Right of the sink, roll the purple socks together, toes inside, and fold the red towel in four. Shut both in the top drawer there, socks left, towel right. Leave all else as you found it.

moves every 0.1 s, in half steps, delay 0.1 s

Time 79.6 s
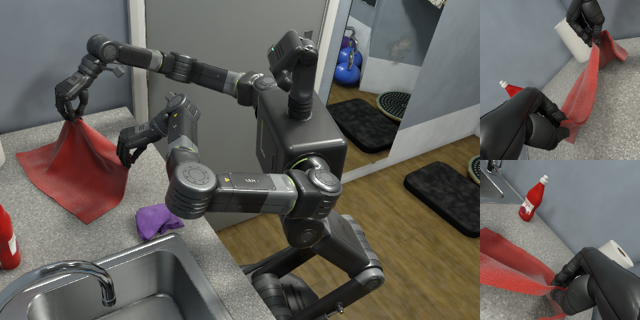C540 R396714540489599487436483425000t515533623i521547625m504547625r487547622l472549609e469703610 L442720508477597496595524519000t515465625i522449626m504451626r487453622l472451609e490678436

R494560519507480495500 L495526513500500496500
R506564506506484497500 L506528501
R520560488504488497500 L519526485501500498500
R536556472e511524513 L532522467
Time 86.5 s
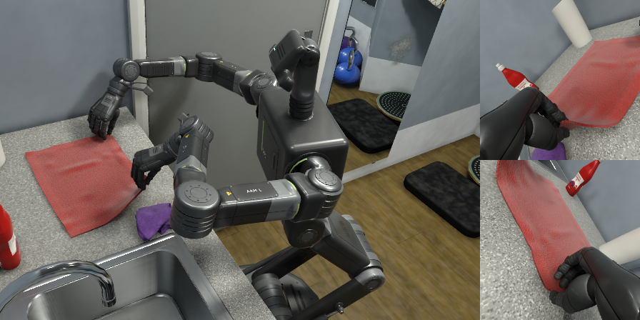C540 R411748572486599500459494409015t514530625i520564625m504556626r488560621l472557609e491713633 L453732500480598496596521519000t515465625i522449626m504451626r487453622l472451609e493684427

Rm500493499r500496500l500496500
Rt501507500m501494500r500496500l501495500
R502508496t501507499r500496500l501496500
R501500498t501508499r500496500
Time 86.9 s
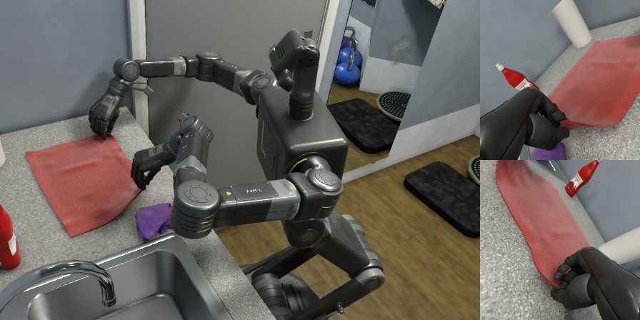C540 R411748571486599499459493409006t514536625i520563625m503550626r488555621l472552609e491713634 L453732500480598496596521519000t515465625i522449626m504451626r487453622l472451609e493684427

R500488500496510500500t501509499r500495500 L505500503500498500500
R500474500491524500500t501512496i500495499m500495497r500497500l500502500 L514500508500496500500
R498458504487538500500t503528487i500485495m501489494l500502500 L523500512500492500500
R500448504482542499500t505541475i499477491m501485491r500499500l500501500 L528500515500492500500
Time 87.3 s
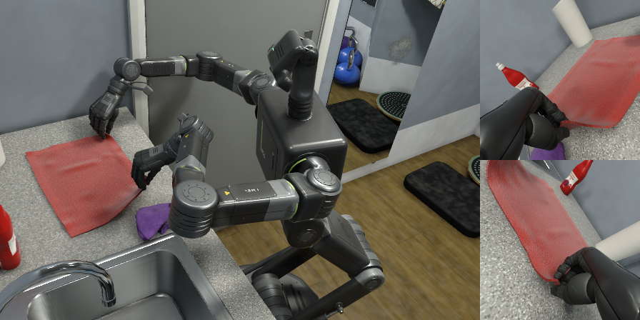C540 R411747572486599497452491413002t515540625i520564626m504550627r488550622l473550609e492712635 L453733501480598496596520520000t515465625i522449626m504451626r487453622l472451609e492684428

R502442508481544501500t505540474i499478490m501485491 L530496516499492502500
R506440510483542502500 L532490520500492504500e491476538
R514436517484532505500 L536474522498492508500e497440544
R523436521485522508500 L540462522497494510500e506420549
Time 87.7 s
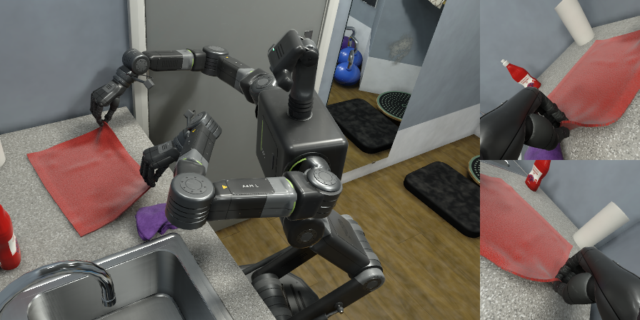C540 R411736573484598490428481433000t515547623i516560624m504547625r488549622l473551609e497708639 L459732504479598494594522526000t515465625i522449626m504451626r487453622l472451609e490683434

R528440524487512511500 L540454522496498512500e514416551
R527452521490504510500 L536458517496500512500e517426541
R518470512 L520470509e513452526
R508488502 L509490500
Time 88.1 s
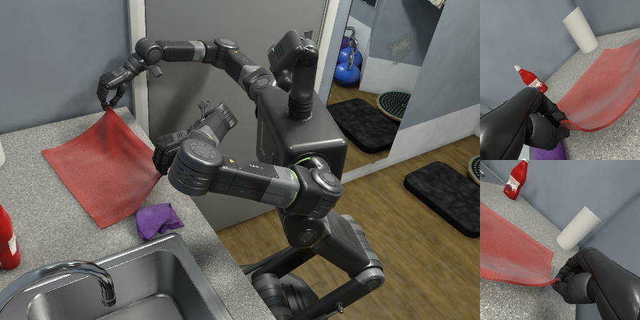C540 R415724578476595483424470443000t516547623i517561624m504547625r488549622l473551609e506703644 L466724509471595492591530527000t515465625i522449626m504451626r487453622l472451609e492667443

hold
hold
hold
hold
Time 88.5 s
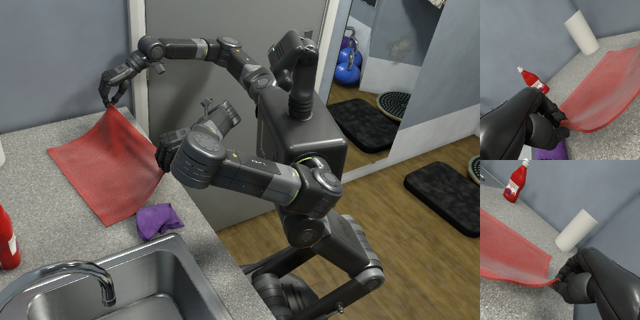C540 R416723578476595482424470443000t516547623i517561624m504547625r488549622l473551609e507703645 L467723509471595491591530527000t515465625i522449626m504451626r487453622l472451609e493664444

hold
hold
R483494486505498496500 L486492483503488495500e507488495
R461488472508496489500 L470488468507478488500e516478488
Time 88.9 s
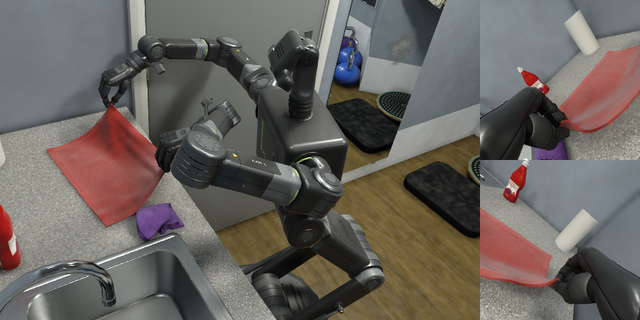C540 R416723578476595482424470443000t516547623i517561624m504547625r488549622l473551609e507703645 L467723509471595491591530527000t515465625i522449626m504451626r487453622l472451609e493664444

R438484455513494484500 L452486454510470482500e514486469
R428486448514494483500 L444488444510470478500e508504468
R423494440516494484500 L438494442509474480500e505516462
R424502438514496487500 L437502441510482482500e505520462
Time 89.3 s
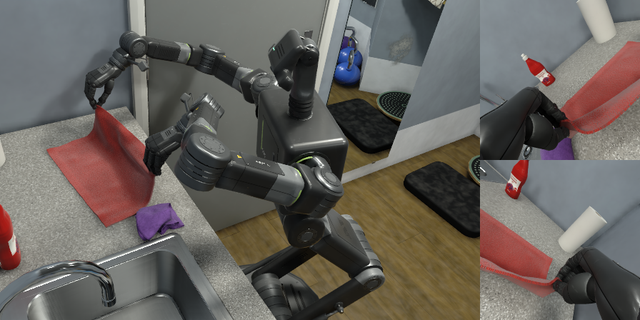C540 R405721571486598488424481438000t516547623i517561624m504546625r488549622l473551609e489707633 L459721501483598492588518545000t515465625i522449626m504451626r487453622l472451609e496662439

R427512438511498488500m501493495 L436512442508490486500
R430518440509500491500m500497498 L439518444507496490500
R435530444507502495500e447488417 L444532449506500494500
R441540450506502497500t506535476 L450542454506500494500
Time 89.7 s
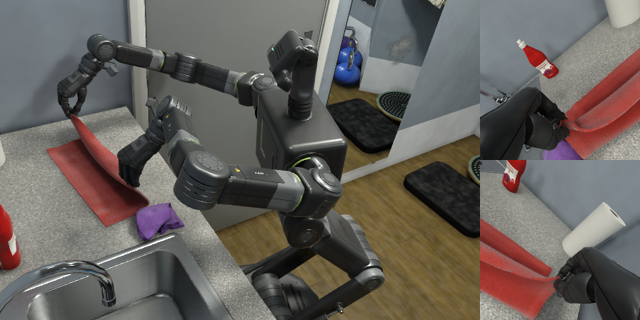C540 R390724559496600496424494435000t516549622i516562625m505538620r488549622l473551609e471705613 L446723490495600497585506553000t515465625i522449626m504451626r487453622l472451609e496667431

R449552456505500496500 L455554462503500495500
R456562463504500497500 L461562467502500496500
R466566470 L470564475501500498500
R474562477502502501500 L477562479503500499500
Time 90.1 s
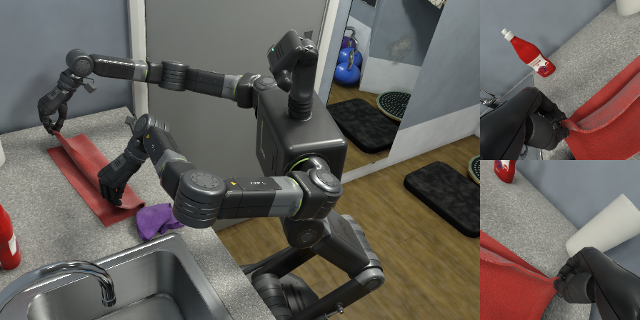C540 R378734550500600499424500435000t516549622i516562625m505538620r488549622l473551609e464705598 L436734482499600499585501553000t515465625i522449626m504451626r487453622l472451609e495676426

R484552484 L488552484
R491542491500500500500t505534477 L492542489t506456475i496527486l500499500
R497520494t503520488i504484494m499507502r499508501l498507502 L498522495t504468485i497515493m500504496r499492501l498493502
Rt500491500i504502500m499523506r499518502l497516502 Lt501496497i499491500m499485500r499480501l498480502
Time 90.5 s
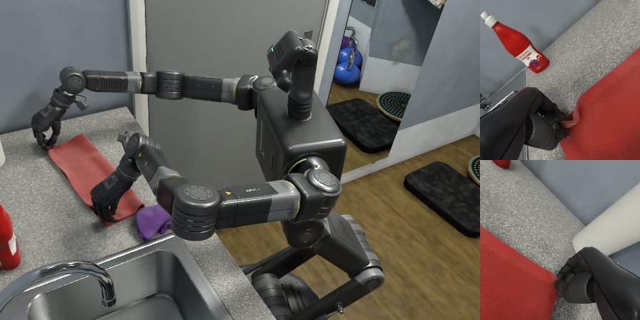C540 R374746547500600500424500436000t516549622i516562625m505538620r488549622l473551609e462709592 L432746479500600500585500553000t515465625i522449626m504452626r487453622l472451609e494683425

Rt499469503i503515501m499537506r499528500l499524501 Lt500519500i499472501m500474500r500472500l500473501
R503498499t498464503i501517500m499532504r501521500l501523499 Lt499525500i496472500m500478499r500480500l502475498
R503498499t499466501i501517500m501522500r501511499 Li498478499m501483499r502490499
Rt499480499i501507500m500513499r501506499l502508499 Lt499511499i498492498m500491499r501493499
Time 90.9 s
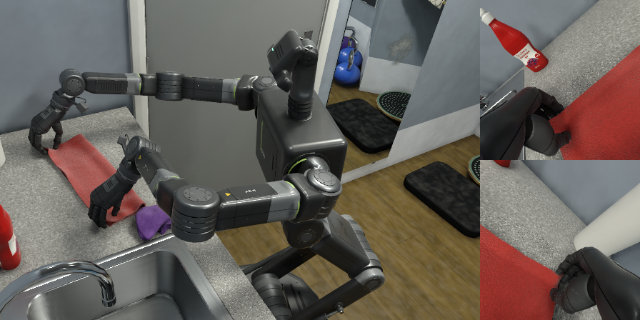C540 R373747546500600500424500435031t516527624i520574626m504570626r487574622l471574611e462709591 L432747479500600500585500553034t515477625i523428627m504429626r487427622l471425611e494684425

Rt499488499i500501500m500505500l501503499 Lt500505499i499498499m500496500
Ri500498500m500501500
Rt500498500m500498500 Lt500500501
Rt500501500 Lt500498501
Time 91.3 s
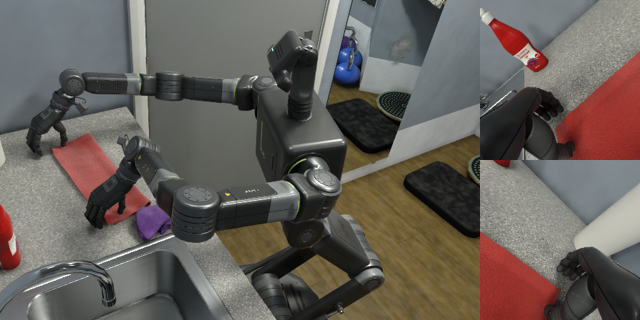C540 R373747546500600500424500435059t515507624i521581625m504581625r488580622l473581609e462710591 L432747479500600500585500553053t515488624i521420625m504421625r488421622l472419609e494684425

Rt500503500
Rt500505500 Lt500498500
Rt500506501
R503494499t500505501 L503494499
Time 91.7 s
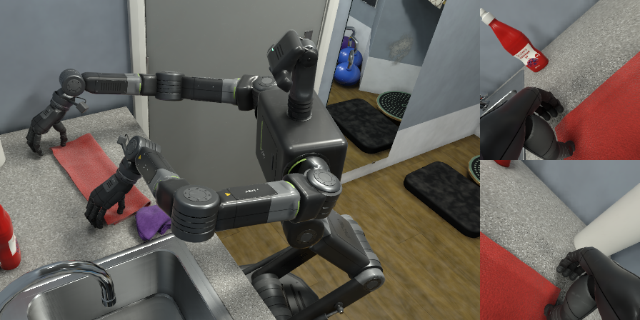C540 R373747546500600500424500435056t515509624i521580625m504580625r488580621l472582609e462710591 L432747479500600500585500553051t515487625i521420625m504421625r488420621l472419609e494684425

R503480499 L503480499
R504464497t500503500 L501464498
R504452497t500501500 L501454498
R504454497 L504456497
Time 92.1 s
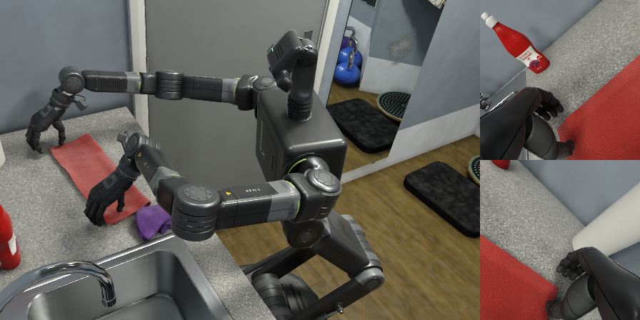C540 R373744547500600500424500436051t515514624i521580625m504580625r488580621l472582609e462708591 L432743479500600500585500553051t515486624i521420625m504421625r488420621l472419609e494682425

R503470499 L504472497
hold
hold
hold
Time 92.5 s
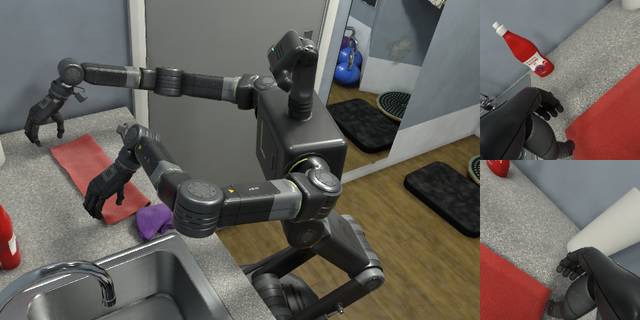C540 R374738547500600500424500436051t515514624i521580625m504580625r488580621l472582609e462705590 L432738479500600500585500553051t515486624i521420625m504421625r488420621l472419609e495679424

L503498499
R508490502502502501500i500499500m500499500r500496500l500496500 L503484499t500506500i500495500m500494500r500494500l501494500
R518480510500506500500t501511499i500495500m500497500 L503458499t500511500i500489500m500488500r500488500l501492500
R524472515501514498500t500502500i500498500m500498500r500498500l500498500 L507434495500502500500t500516500i500484500m500484500r500484500l501489498
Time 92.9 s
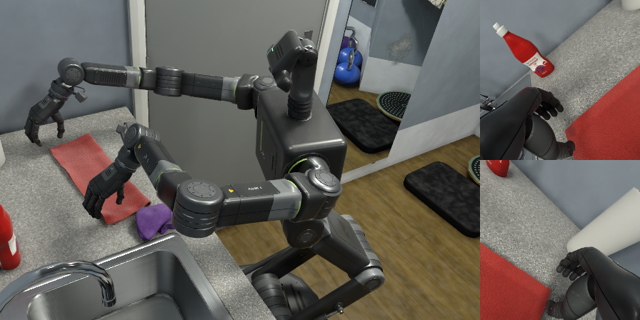C540 R374737547500600500423500436050t515514624i521579625m504579625r488578622l472579609e462705591 L432736479500600500585500553056t515489625i521418625m504418625r488417622l472415609e495679424

R524474518499526497500t500507499i500496500m500498500r500499500l500499500 L516422488500506500500t500517500i500483501m500483500r500483500l500488496e519458490
R520480513499536497500t501518496i500489498m500493499 L530426478499514502500t500513500m500488500r500488500l500490496e532466467
R514490508499544497500t500503500i500498500m500499500e506492522 L548440462500524504500i500494500l500493497e549476438
R510498503502550496500t499494501i500502500m500500501 L564460446502534505500l499496498e568494412
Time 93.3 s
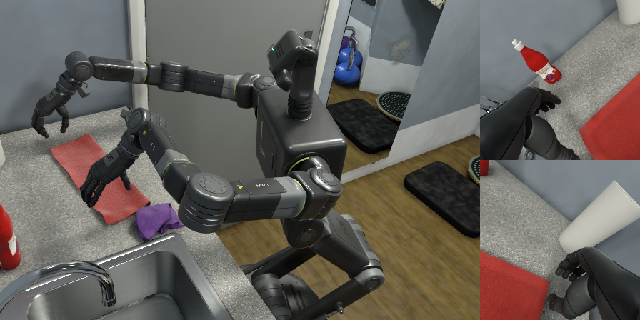C540 R378733550502600499412501453028t516529622i521570624m504574625r488576622l472578609e464705598 L435722476499600500588501547094t515507624i521398625m504399626r487398622l473401605e499672421

R508498502502554496500t499488502m500502501 L577472433501540507500t500501500e589506394
R511498501500554496500 L586482429501544507500e602518396
R510498503499552497500 L588484430501546507500
R509500505499552497500 L587482431501546507500
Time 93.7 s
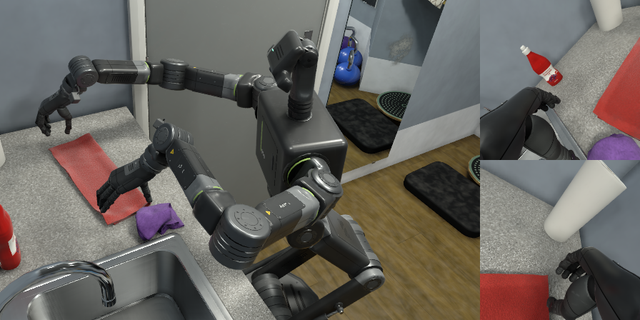C540 R380733551504600499401504488042t515519624i521575625m504575626r488576622l472578609e464703599 L451717463494600501598506520096t515509624i521397625m504398626r488397622l472398604e516673401

R509500505500554496500 L586484429500546509500
R507500504500552496500 L586484430501546507500
R507500504500552496500 L586484429499546506500
R508500507499554497500 L586484429499546506500
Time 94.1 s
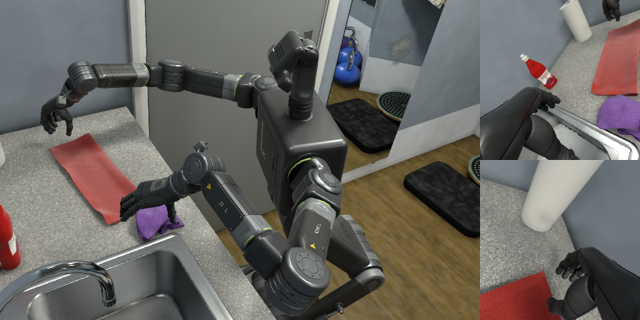C540 R381734552506600497403507525042t515518624i521575625m504575626r488576622l472578609e463703596 L468713449489599504598512487096t515509624i521397625m504398626r488397622l472398604e543682384

R508500507499552497500 L582484433499544506500
R508500507500552496500 L575484438501540507500
R508500507500550496500 L562486449500534504500
R506500506499546497500 L542490464501524503500
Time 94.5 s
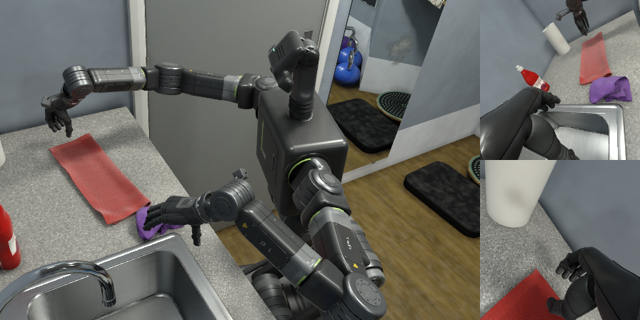C540 R382734553507600494419509559042t515518624i521575625m504575626r488576622l472578609e461702589 L484711435485599508590517459096t515509624i521397625m504398626r488397622l472398604e571692380

R506502506499538497500e493486471 L520496484
R504500505501526498500e497488480 L505498498
R503498504501512498500 L501498503498500499500
hold
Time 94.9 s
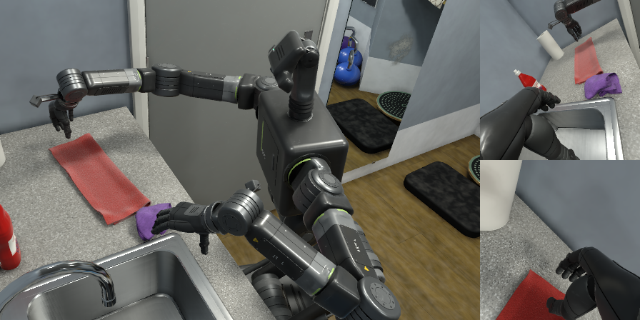C540 R383734553507600493436510576042t515518624i521575625m504575626r488576622l472578609e460700583 L487710432485598509586518453096t515509624i521397625m504398626r488397622l472398604e579695381

R501498503500500500500 L503498504
L503498504
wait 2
R501500503 L501498503
L500498504
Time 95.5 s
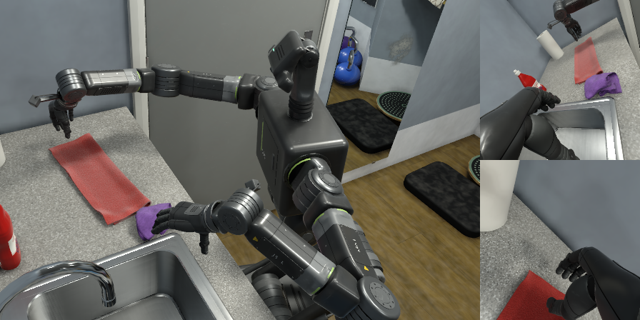C540 R383734553507599493436510576042t515518624i521575625m504575626r488576622l472578609e460700583 L487710432485598509586517452096t515509624i521397625m504398626r488397622l472398604e579695381

hold
R503500504
hold
R501498503
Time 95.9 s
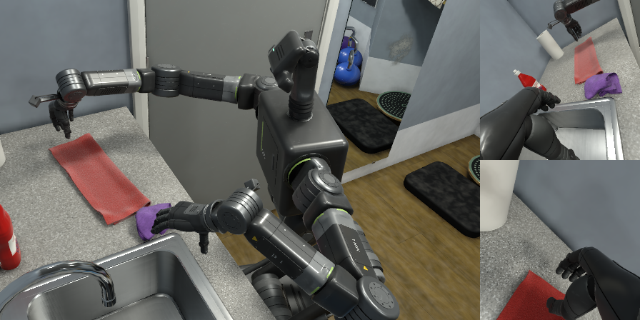C540 R383735553507599493436510576042t515518624i521575625m504575626r488576622l472578609e460700583 L487710432485598509586517453096t515509624i521397625m504398626r488397622l472398604e578695380

R501500503
R501514503
R500532504
R499544506
R499548506
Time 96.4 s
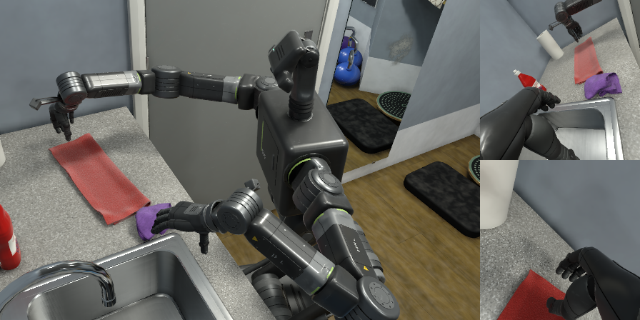C540 R383738554507599493436510576042t515518624i521575625m504575626r488576622l472578609e460702583 L487710432485598509586517452096t515509624i521397625m504398626r488397622l472398604e578695380

R500546504
R500538504
R501526503
R502518501t500504500i500498500m500497499r500497500l500496500
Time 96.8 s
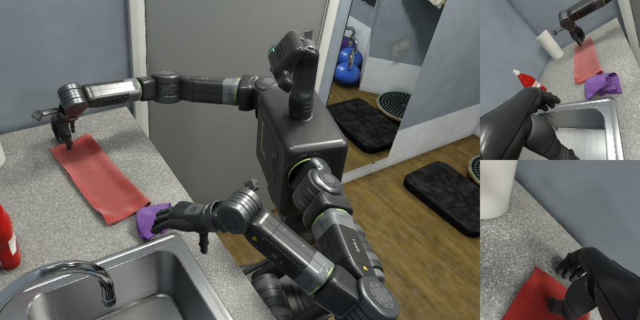C540 R382747554507599493436510576042t515518624i521575625m504575626r488576622l472578609e460706584 L487710432485598509586517452096t515509624i521397625m504398626r488397622l472398604e578695380

R504512500t500506500i500496500m500495500r500495500l500494500
R506512497
R506514497t500505500m500496500r500495500l500495500
R506514497t500505500i500496500m500495500r500495500l500495500
